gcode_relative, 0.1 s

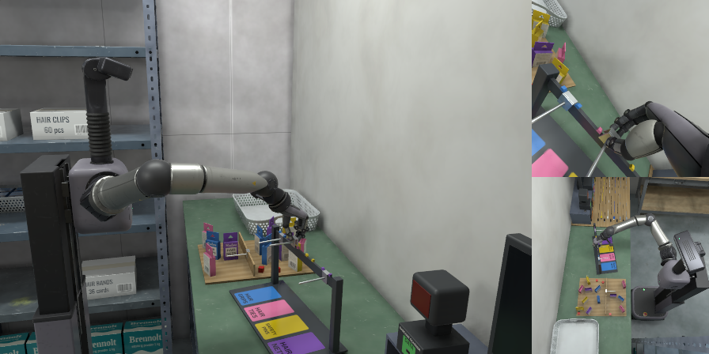R 597 -261 230, 2 1 -100, 98 18 2, 7, tips 13 30 104, 20 49 105, 5 49 106, -8 36 47. Base. Camera 254 -1393 721, 21 94 -26, 98 -22 1

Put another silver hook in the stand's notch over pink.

G91 G1 X0.3 Y0.3 Z-4.2 A0.0 B0.0 C0.0 S0.0
